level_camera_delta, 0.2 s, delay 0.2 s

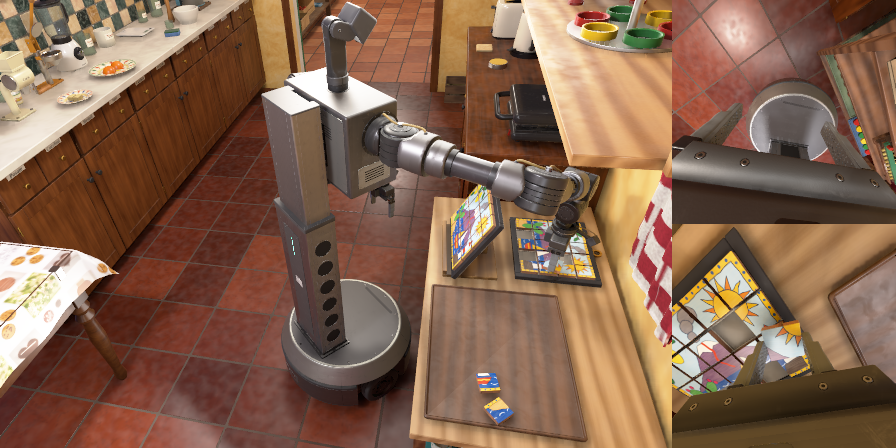R 596 1038 1050, 0 100 0, -55 0 -83, 49. L 107 1182 1566, 0 100 0, 55 0 -84, 110. Base. Camera 1826, -5 63 78, 100 7 0

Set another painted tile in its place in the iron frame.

R556507555500466499490 L500500500500500500500 B500500500
